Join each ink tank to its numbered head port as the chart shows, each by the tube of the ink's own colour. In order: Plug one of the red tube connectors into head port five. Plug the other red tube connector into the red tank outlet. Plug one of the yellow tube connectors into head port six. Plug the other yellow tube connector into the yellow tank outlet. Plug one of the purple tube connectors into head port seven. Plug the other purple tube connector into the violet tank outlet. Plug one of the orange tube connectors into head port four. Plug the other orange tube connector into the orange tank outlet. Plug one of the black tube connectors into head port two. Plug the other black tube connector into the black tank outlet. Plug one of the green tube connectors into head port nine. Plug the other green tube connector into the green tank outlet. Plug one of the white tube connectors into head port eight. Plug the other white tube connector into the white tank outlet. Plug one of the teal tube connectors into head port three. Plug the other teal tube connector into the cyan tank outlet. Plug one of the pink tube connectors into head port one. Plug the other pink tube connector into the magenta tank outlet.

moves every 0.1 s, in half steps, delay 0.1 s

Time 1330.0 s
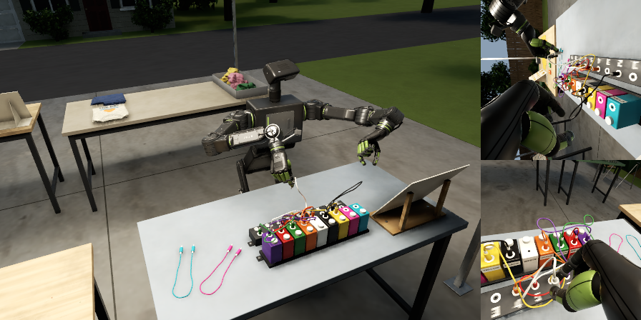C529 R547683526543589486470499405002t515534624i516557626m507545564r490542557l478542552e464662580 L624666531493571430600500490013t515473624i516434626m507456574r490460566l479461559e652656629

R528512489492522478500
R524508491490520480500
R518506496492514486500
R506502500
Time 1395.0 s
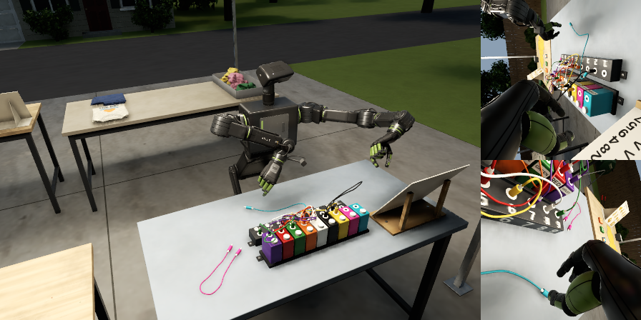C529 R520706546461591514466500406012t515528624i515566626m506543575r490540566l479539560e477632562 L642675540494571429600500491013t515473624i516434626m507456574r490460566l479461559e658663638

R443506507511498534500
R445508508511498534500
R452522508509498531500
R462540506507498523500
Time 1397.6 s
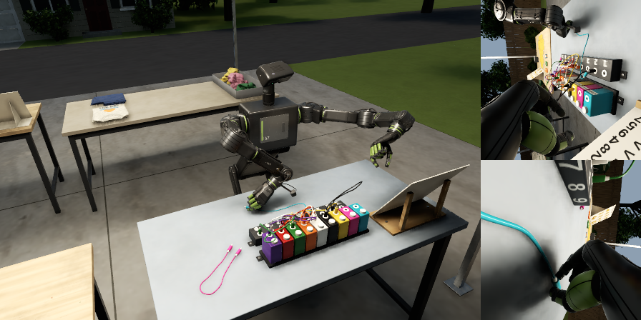C529 R504729548431569524467500406003t515533624i516560626m506543574r490540566l479539560e487647557 L642675540494571429600500491013t515473624i516434626m507456574r490460566l479461559e658663638

Rt500501500i501496499
Rt500506498i501491497m500500499r500500499l500500499
Rt501513495i502486494m500500497r500500497l500500497
Rt501514495i502486495l501500497
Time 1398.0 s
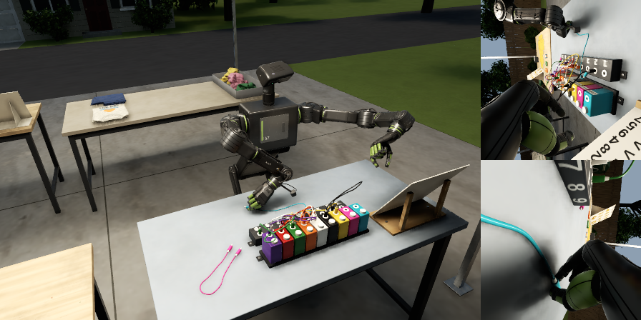C529 R504729548431569524467500406001t515534625i516557626m506543574r490540565l479539559e487647557 L642675540494571429600500491013t515473624i516434626m507456574r490460566l479461559e658663638

Rt502512496i502488496m500500497r500500497
Rt501506498i501493498m500500497r500500497l501501498
Rt501507498i501492497m500500497l500500498
Rt501507498i501493497m500500497r500500497l500500498
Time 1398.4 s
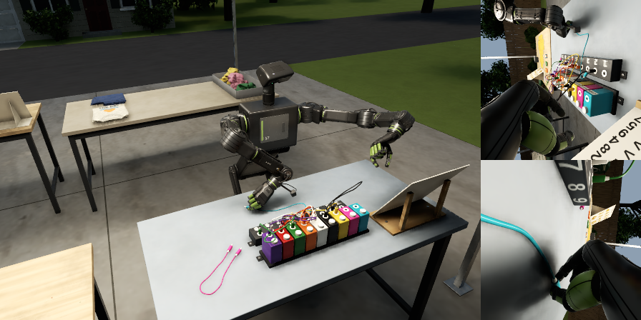C529 R504729549431569524467500406001t515534624i516557626m506544570r490540562l479540556e487647557 L642675540494571429600500491013t515473624i516434626m507456574r490460566l479461559e658663638

Rm500500497l500500498
Ri501493498m500500497r500501498l500501498
hold
Rm500501498r500501499l500501499
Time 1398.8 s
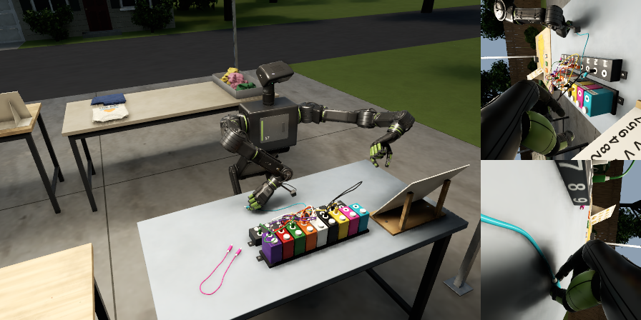C529 R504729549431569524467500406001t515534624i516558626m506544566r490541559l479540553e487647557 L642675540494571429600500491013t515473624i516434626m507456574r490460566l479461559e658663638

Rm500501498r500501499
R498488501
R498470501
R501448502499500496500
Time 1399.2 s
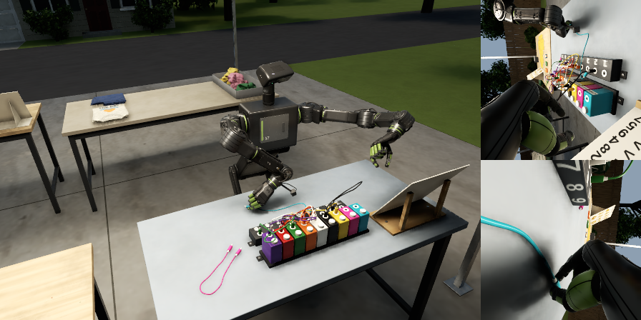C529 R504728548431569524467500406002t515534624i516557626m506545565r490542558l478541552e487647557 L642675540494571430600500491013t515473624i516434626m507456574r490460566l479461559e658663638

R506432504497500493500
R517424506494498485500
R530420510492496473500e469444520
R535420513490496467500e473430530
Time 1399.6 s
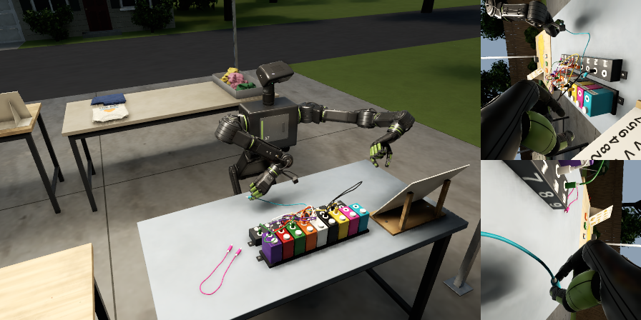C529 R509711550440578519469500405002t515534624i516557626m506545564r490542558l478541552e480634561 L641675540494571429600500491013t515473624i516434626m507456574r490460566l479461559e658663638

R535418514489496466500e473426536
R535418514489496466500t502507498r499501499e466442534
R537418514491496465500e460458530
R537422512491496465500t501508498e461466527
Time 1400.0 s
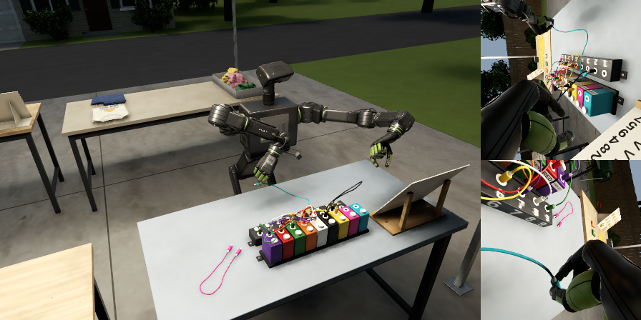C529 R517696552459590511472499404002t515534624i516557626m506545564r490542557l478541552e475623566 L642675540494571429600500491013t515473624i516434626m507456574r490460566l479461559e658663638

R535422513491494465500t501507498
R535420513491494465500
R535420513493496464500
R535418513494496466500
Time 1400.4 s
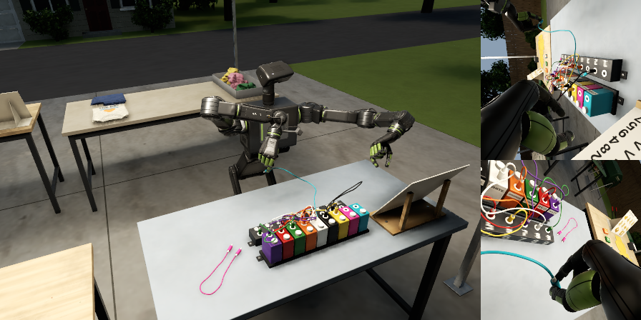C529 R526679554484599503476500403002t516534624i516557626m506545564r490543557l478541552e466617572 L641675540494571430600500491013t515473624i516434626m507456574r490460566l479461559e658663637

R530416512492496469500
R525412510493496471500e478480526
R520414507495498476500e481480524
R514416508497498480500e487484522
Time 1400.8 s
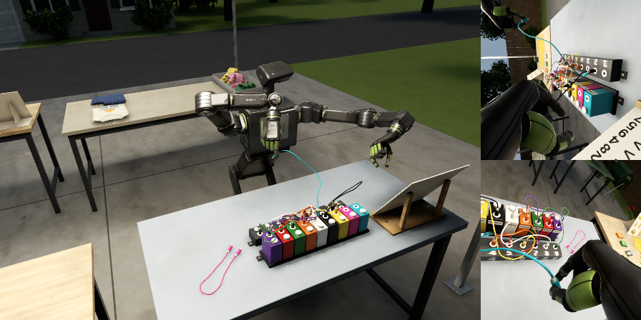C529 R534661556507600498479500402002t516534624i516557626m506545564r490543557l478541552e460613578 L641675540494571430600500491013t515473624i516434625m507456574r490460566l479461559e658663637

R509418507496500484500
R506422504497500486500
R506422504497500486500
R503422503498500488500
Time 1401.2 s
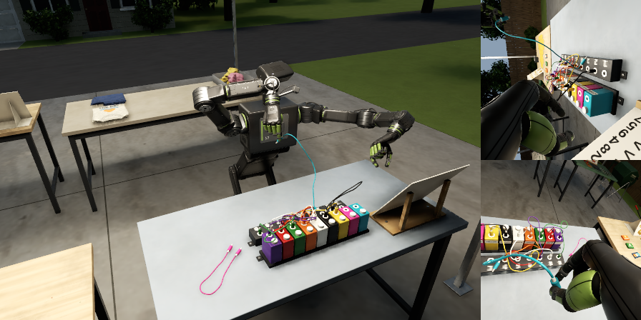C529 R537643557519598496479500402002t516534624i516557626m506545564r490543557l478541552e458609582 L641675540494571429600500491013t515473624i516434626m507456574r490460566l479461559e658663637

R501422504498500488500
R502424506498500488500e503480520
R504424505498500488500
R504426505498500490500
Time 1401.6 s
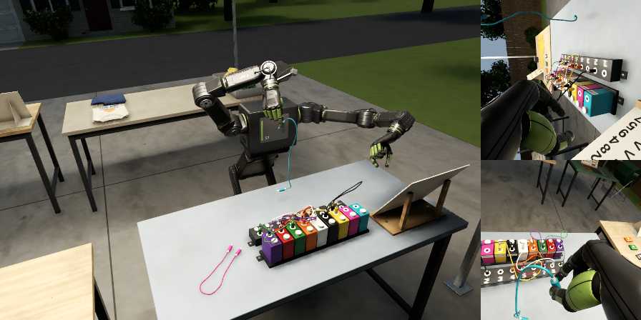C529 R538626558528596494479500402002t516534624i516557626m506545564r490543557l478541552e458606586 L641675540494571430600500491013t515473624i516434626m507456574r490460566l479461559e658663637

R503434503496500491500
R501452502497500493500
R498478501
R496494501
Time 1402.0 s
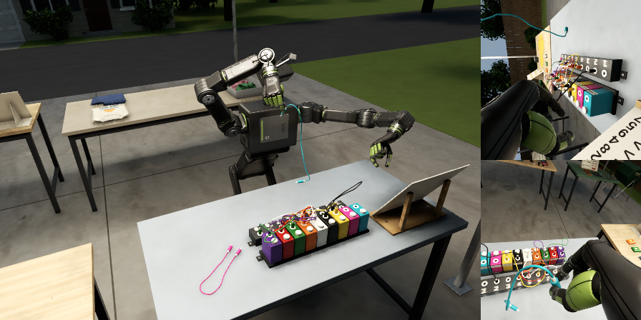C529 R539614559533594493480500402002t516534624i516557626m506545564r490543557l478541552e460603588 L642675540494571429600500491013t515473624i516434626m507456574r490460566l479461559e658663637

hold
hold
hold
hold
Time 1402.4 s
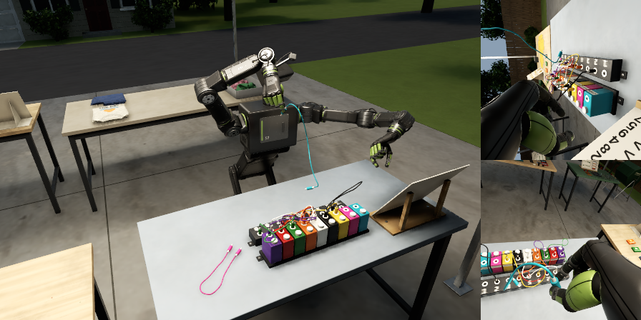C529 R539614559533594493480500402002t516534624i516557626m506545564r490543557l478541552e460603588 L641675540494571430600500491013t515473624i516434626m507456574r490460566l479461559e658663637

hold
hold
hold
hold
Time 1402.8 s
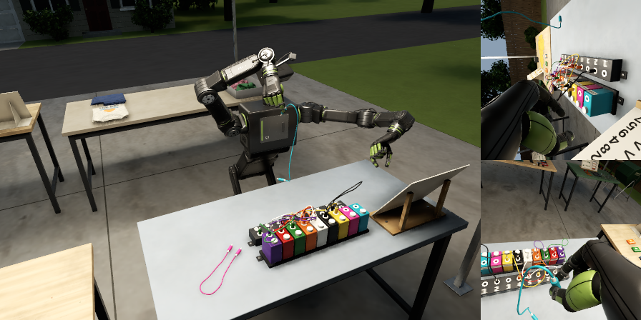C529 R539614559533594493480500402002t516534624i516557626m506545564r490543557l478541552e460603589 L641675540494571429600500491013t515473624i516434625m507456574r490460566l479461559e658663637

hold
hold
hold
hold
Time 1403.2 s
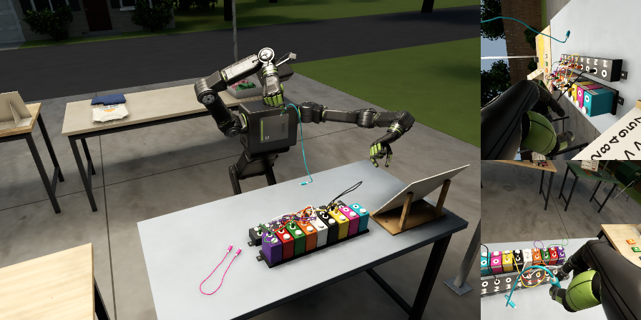C529 R539614559533594493480500402002t516534624i516557626m506545564r490543557l478541552e460603589 L641675540494571429600500491013t515473624i516434626m507456574r490460566l479461559e658663637

hold
hold
hold
hold
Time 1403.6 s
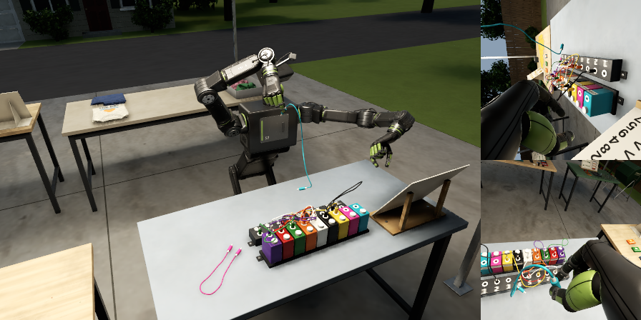C529 R539614558533594493480500402002t516534624i516557626m506545564r490543557l478541552e460603588 L641675540494571429600500491013t515473624i516434626m507456574r490460566l479461559e658663637

hold
hold
hold
hold
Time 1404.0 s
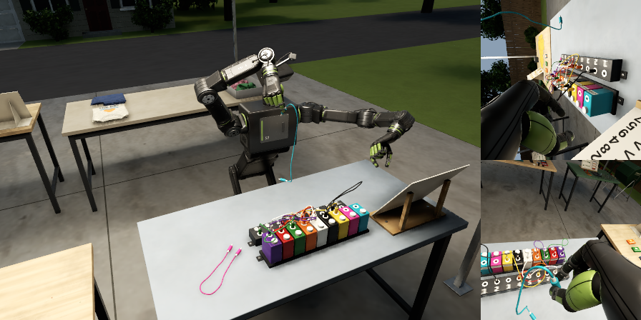C529 R539614559533594493480500402002t516534624i516557626m506545564r490543557l478541552e460603588 L641675540494571429600500491013t515473624i516434626m507456574r490460566l479461559e658663637

hold
hold
hold
hold
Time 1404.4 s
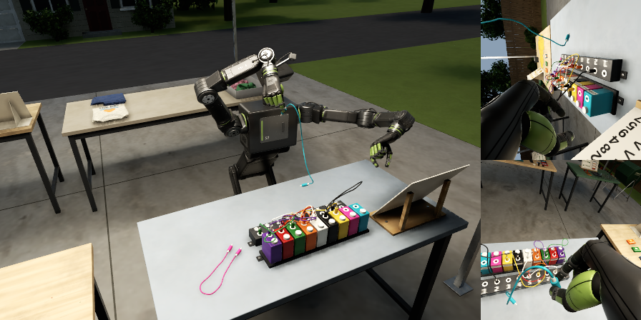C529 R539614559533594493480500402002t516534624i516557626m506545564r490543557l478541552e460603588 L641675540494571429600500491013t515473624i516434626m507456574r490460566l479461559e658663637

hold
hold
hold
hold
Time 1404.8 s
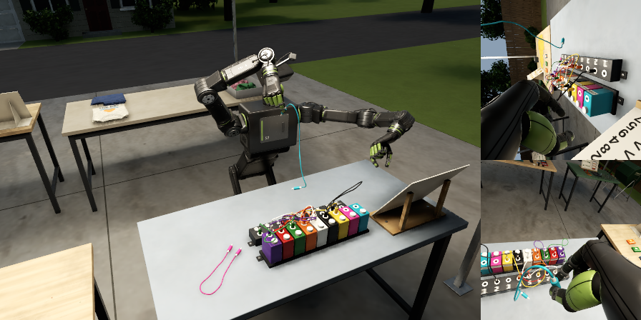C529 R539614559533594493480500402002t516534624i516557626m506545564r490543557l478541552e460603588 L641675540494571429600500491013t515473624i516434626m507456574r490460566l479461559e658663637

hold
hold
hold
hold
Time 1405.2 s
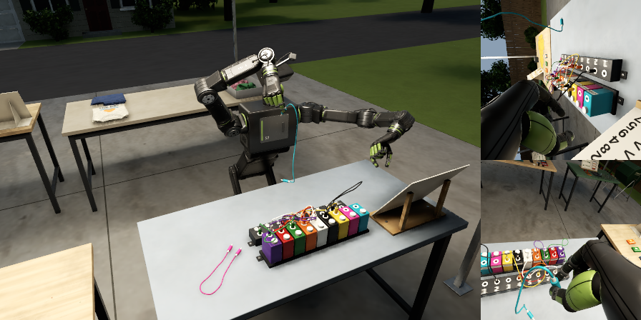C529 R539614559533594493480500402002t516534624i516557626m506545564r490543557l478541552e460603588 L641675540494571429600500491013t515473624i516434626m507456574r490460566l479461559e658663637

hold
hold
hold
hold
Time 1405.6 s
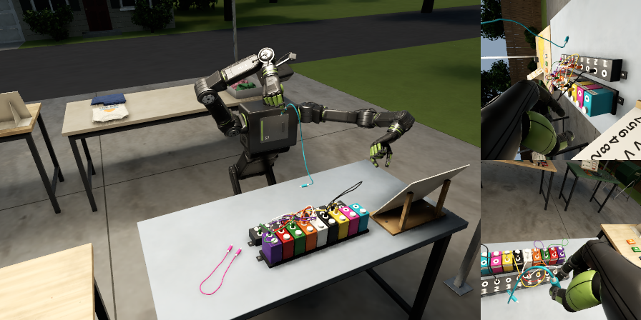C529 R539614559533594493480500402002t516534624i516557626m506545564r490543557l478541552e460603588 L641675540494571429600500491013t515473624i516434626m507456574r490460566l479461559e658663637

hold
hold
hold
hold
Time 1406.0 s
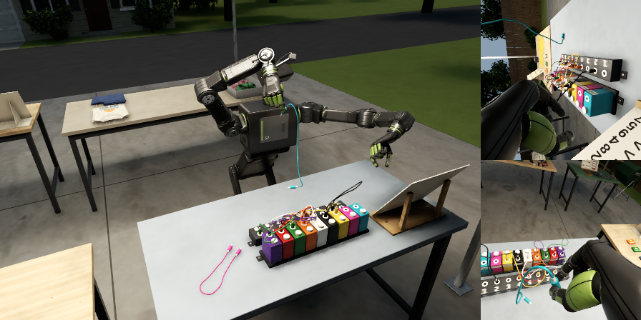C529 R539614559533594493480500402002t516534624i516557626m506545564r490543557l478541552e460603588 L641675540494571429600500491013t515473624i516434626m507456574r490460566l479461559e658663637

Rt500507498
hold
hold
hold
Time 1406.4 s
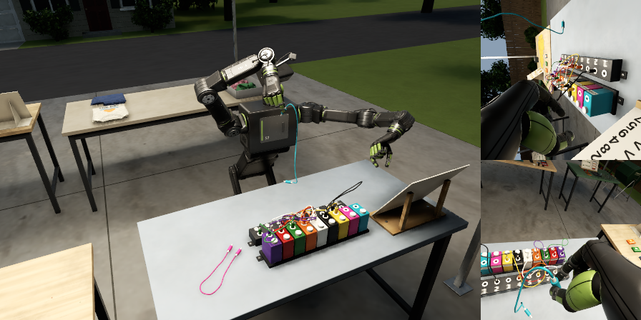C529 R539614559533594493480500402002t515534624i516558626m506545564r490543557l478541552e460603588 L641675540494571429600500491013t515473624i516434626m507456574r490460566l479461559e658663637

hold
hold
hold
hold
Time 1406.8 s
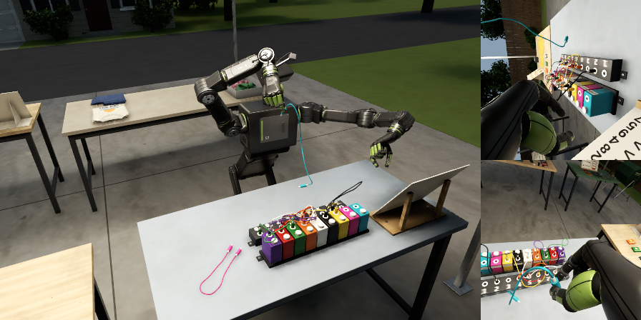C529 R539614559533594493480500402002t515534624i516558626m506545564r490543557l478541552e460603588 L641675540494571429600500491013t515473624i516434626m507456574r490460566l479461559e658663637

hold
hold
hold
hold
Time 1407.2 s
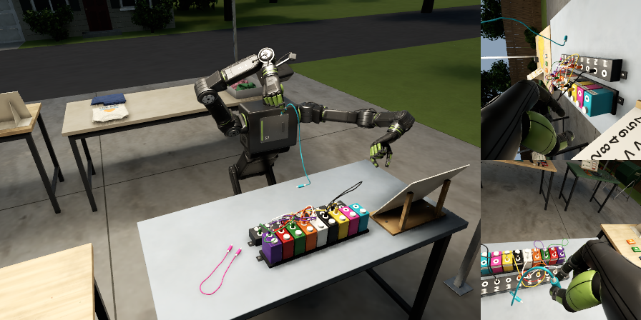C529 R539614559533594493480500402002t515534624i516558626m506545564r490543557l478541552e460603588 L641675540494571429600500491013t515473624i516434626m507456574r490460566l479461559e658663637

hold
hold
hold
hold
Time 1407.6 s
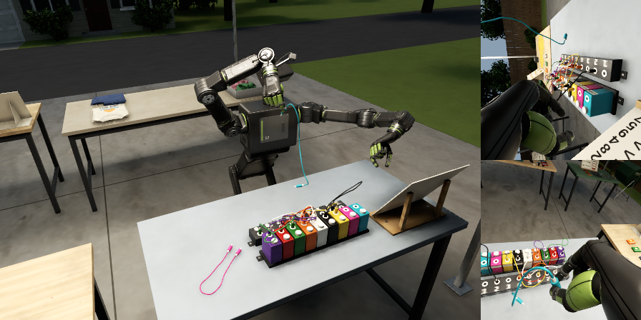C529 R539614559533594493480500402002t515534624i516558626m506545564r490543557l478541552e460603588 L641675540494571429600500491013t515473624i516434626m507456574r490460566l479461559e658663637

hold
hold
hold
hold
